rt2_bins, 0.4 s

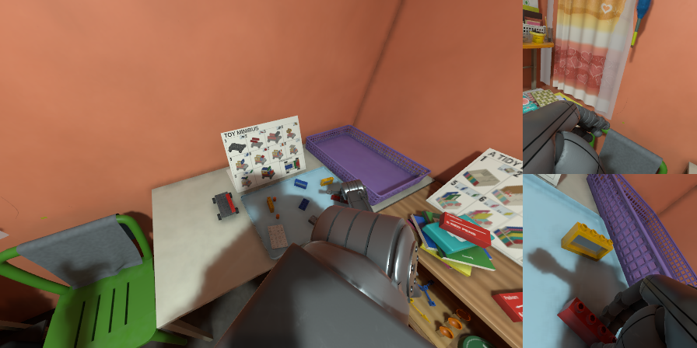R 147 -707 773, -10 -9 -99, 31 -95 6, 13, tips 13 25 105, 20 50 106, 5 51 105, -8 34 56, -18 33 50. L 426 344 1199, 35 -72 -60, -90 -43 -1, 81, tips 13 10 103, 18 -89 104, 3 -89 105, -11 -90 102, -24 -88 86. Base. Head -50 44. Camera 104 -63 1428, 47 -55 -69, -76 -65 0

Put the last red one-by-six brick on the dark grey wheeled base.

0 128 128 134 128 128 128 255 129 136 125 127 127 127 128 126 127 128 128 126 128 128 126 128 128 128 128 128 128 0 128 128 128 128 128 128 128 128 128 128 128 128 128 128 128 128 128 128 128 128
